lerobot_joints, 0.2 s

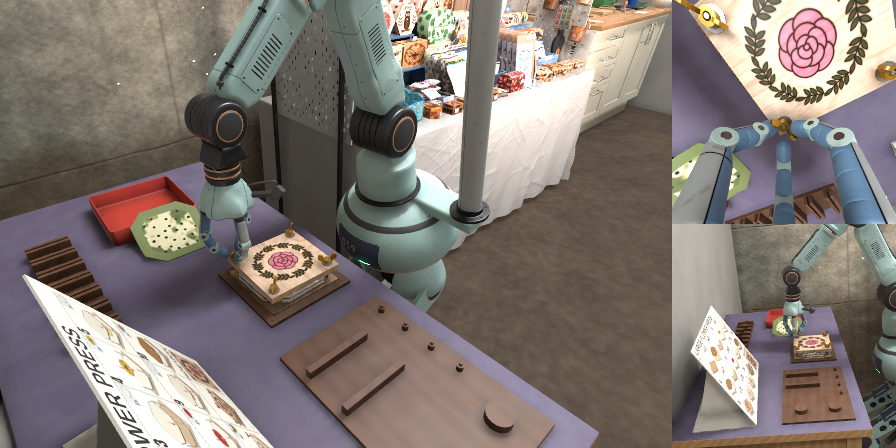R joints -4 7 117 -1 44 -23, 388 29 67, 1 0 -100, 88 48 0, 19, tips 0 -18 146, 15 9 146, -15 9 146. Torso joints 149. Base. Camera 689 650 560, -56 -62 -54, -75 66 1
{"j1.pos": -4.3, "j2.pos": 7.3, "j3.pos": 116.8, "j4.pos": -1.4, "j5.pos": 44.3, "j6.pos": -23.5, "grip.pos": 13, "thumb_x.pos": 0.0, "thumb_y.pos": -17.7, "thumb_z.pos": 146.3, "index_x.pos": 15.1, "index_y.pos": 8.6, "index_z.pos": 146.1, "middle_x.pos": -15.2, "middle_y.pos": 8.5, "middle_z.pos": 146.2, "t1.pos": 149.5, "forward.pos": 0.0, "left.pos": 0.0, "turn_left.pos": 0.0}

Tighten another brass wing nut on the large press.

{"j1.pos": -4.1, "j2.pos": 7.1, "j3.pos": 117.0, "j4.pos": -1.4, "j5.pos": 44.2, "j6.pos": -14.6, "grip.pos": 14, "thumb_x.pos": 0.0, "thumb_y.pos": -17.8, "thumb_z.pos": 146.2, "index_x.pos": 15.4, "index_y.pos": 8.9, "index_z.pos": 146.3, "middle_x.pos": -15.8, "middle_y.pos": 8.9, "middle_z.pos": 146.2, "t1.pos": 149.4, "forward.pos": 0.0, "left.pos": 0.0, "turn_left.pos": 0.0}
